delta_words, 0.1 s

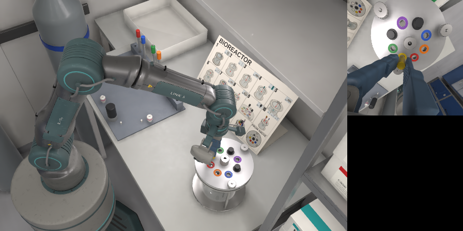R 126 990 600, -2 100 -2, -42 -3 -91, 17. Base. Camera 1223, 0 80 60, 100 0 0

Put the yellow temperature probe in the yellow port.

R down 13 tipaway 0 close 9 B500500500
